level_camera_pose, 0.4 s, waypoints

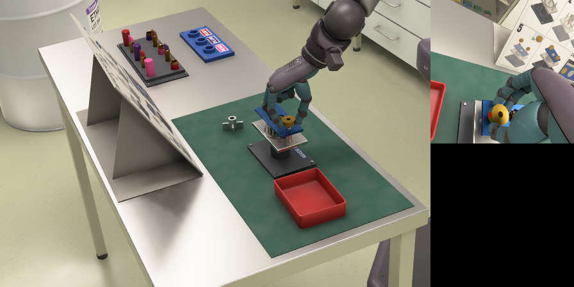R 74 779 1256, 0 100 0, -100 0 5, 21, tips 15 28 124, 24 65 125, 5 65 125, -10 40 57, -22 40 52. Base. Camera 903, -5 55 83, 100 10 0
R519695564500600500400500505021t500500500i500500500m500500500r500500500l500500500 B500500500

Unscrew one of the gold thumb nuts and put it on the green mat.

R518693564500600500400500506007t502517495i498491498m501492497r500502499l500500499
